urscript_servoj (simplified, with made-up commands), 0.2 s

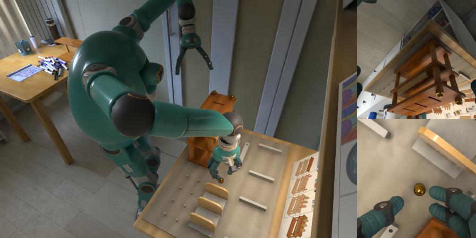R joints 105 83 -116 104 -77 60 22, 429 -372 63, 0 0 -100, -98 -21 0, 29, tips 0 -24 145, 12 23 147, -12 23 147. L joints 113 71 -81 133 -72 53 97, 328 33 250, 12 -48 -87, 98 20 3, 126, tips 0 75 145, 12 -74 147, -12 -74 147. Torso joints 483. Base. Camera 323 -867 753, -6 75 -66, 100 4 -5
right: servoj([1.8372, 1.4441, -2.0282, 1.8201, -1.3367, 1.0501, 0.3877])
right: rq_move(195)
right: set_thumb([0.000, -0.024, 0.145])
right: set_index([0.012, 0.023, 0.147])
right: set_middle([-0.012, 0.023, 0.147])
left: servoj([1.9709, 1.2335, -1.4056, 2.3186, -1.2512, 0.9224, 1.6982])
left: rq_move(0)
left: set_thumb([0.000, 0.075, 0.145])
left: set_index([0.012, -0.074, 0.147])
left: set_middle([-0.012, -0.074, 0.147])
set_torso([0.483])
set_base([0.000, 0.000, 0.0000])

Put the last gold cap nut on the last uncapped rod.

right: servoj([1.8227, 1.4380, -2.0326, 1.8215, -1.3501, 1.0349, 0.3920])
right: rq_move(206)
right: set_thumb([0.000, -0.022, 0.145])
right: set_index([0.012, 0.021, 0.147])
right: set_middle([-0.012, 0.021, 0.147])
set_base([0.000, 0.000, -0.0002])
